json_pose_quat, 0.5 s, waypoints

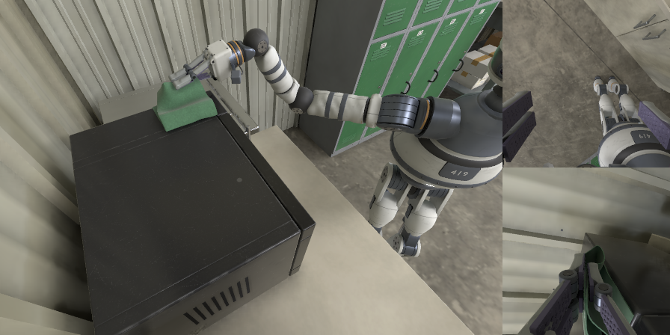R 210 -795 312, 72 -67 -17, -26 -3 -97, 2. L 338 221 272, 0 0 -100, 0 -100 0, 120. Camera 702 -455 662, -60 -20 -77, -28 96 -3
{"right": {"position": [0.210, -0.795, 0.312], "rotation": [0.197, -0.373, 0.667, -0.614], "gripper": 0.002}, "left": {"position": [0.338, 0.221, 0.272], "rotation": [0.001, 1.000, 0.000, 0.001], "gripper": 0.120}}

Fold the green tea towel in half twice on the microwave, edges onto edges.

{"right": {"position": [0.238, -0.763, 0.377], "rotation": [-0.004, -0.560, 0.520, -0.645], "gripper": 0.000}}
